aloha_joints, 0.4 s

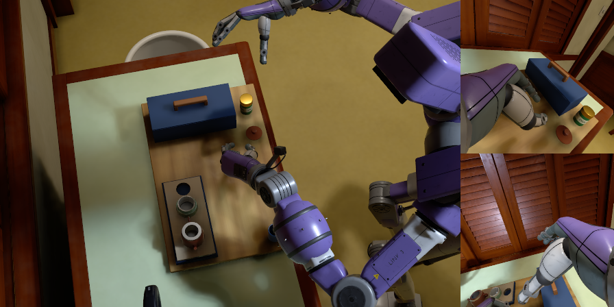R joints 90 48 -23 121 -121 74 -105, 560 -129 1129, 31 70 -64, 95 -20 23, 96, tips 15 -12 123, 21 106 124, 4 106 125, -13 107 122. L joints 81 43 -56 112 53 -43 77, 553 1 902, -2 -79 -62, -100 3 0, 14, tips 15 -26 124, 15 -66 125, 6 -44 74, -10 -40 66. Torso joints 345. Base. Camera 482 869 2438, 5 -48 -87, -100 -8 -2
[1.405, 0.750, -0.969, 1.947, 0.922, -0.756, 1.340, 0.14, 0.015, -0.026, 0.124, 0.015, -0.066, 0.125, 0.006, -0.044, 0.074, -0.010, -0.040, 0.066, 1.564, 0.835, -0.407, 2.119, -2.105, 1.292, -1.826, 1.00, 0.015, -0.012, 0.123, 0.021, 0.106, 0.124, 0.004, 0.106, 0.125, -0.013, 0.107, 0.122, 0.345, 0.000, 0.000, 0.000]

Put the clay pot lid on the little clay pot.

[1.392, 0.620, -1.054, 1.893, 0.907, -0.719, 1.257, 0.15, 0.015, -0.026, 0.124, 0.016, -0.067, 0.125, 0.006, -0.044, 0.075, -0.010, -0.040, 0.066, 1.565, 0.835, -0.407, 2.120, -2.104, 1.293, -1.826, 1.00, 0.015, -0.012, 0.123, 0.021, 0.106, 0.124, 0.004, 0.106, 0.125, -0.013, 0.107, 0.122, 0.345, 0.000, 0.000, 0.000]
